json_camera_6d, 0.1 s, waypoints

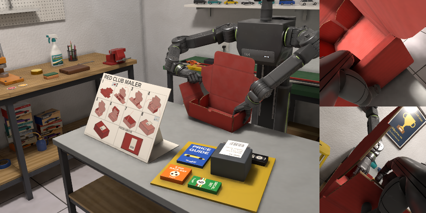R 194 -103 1665, 39 92 -8, 54 -29 -79, 26, tips 14 12 91, 13 66 91, 5 37 63, -8 34 55, -18 33 50. L 391 73 1509, 8 95 31, 72 16 -68, 4, tips 13 -36 101, 14 -51 104, 4 -52 102, -11 -52 101, -24 -52 92. Base. Camera 645, -4 -93 -36
{"right": {"position": [0.194, -0.103, 1.665], "rotation": [0.752, -0.264, 0.605, 0.535, -0.292, -0.793], "gripper": 0.026, "thumb": [0.014, 0.012, 0.091], "index": [0.013, 0.066, 0.091], "middle": [0.005, 0.037, 0.063], "ring": [-0.008, 0.034, 0.055], "little": [-0.018, 0.033, 0.050]}, "left": {"position": [0.391, 0.073, 1.509], "rotation": [0.691, -0.281, 0.666, 0.718, 0.161, -0.677], "gripper": 0.004, "thumb": [0.013, -0.036, 0.101], "index": [0.014, -0.051, 0.104], "middle": [0.004, -0.052, 0.102], "ring": [-0.011, -0.052, 0.101], "little": [-0.024, -0.052, 0.092]}, "base": [0.000, 0.000, 0.000]}

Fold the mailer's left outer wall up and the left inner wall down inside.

{"right": {"position": [0.225, -0.089, 1.610], "rotation": [0.725, -0.277, 0.630, 0.554, -0.310, -0.773], "gripper": 0.025, "thumb": [0.013, 0.013, 0.090], "index": [0.013, 0.066, 0.091], "middle": [0.005, 0.036, 0.062], "ring": [-0.009, 0.034, 0.055], "little": [-0.018, 0.032, 0.051]}, "left": {"position": [0.392, 0.081, 1.512], "rotation": [0.692, -0.287, 0.663, 0.716, 0.149, -0.682], "gripper": 0.000, "thumb": [0.018, -0.064, 0.083], "index": [0.016, -0.032, 0.096], "middle": [0.004, -0.047, 0.101], "ring": [-0.010, -0.048, 0.101], "little": [-0.023, -0.052, 0.092]}, "base": [0.000, 0.000, 0.000]}
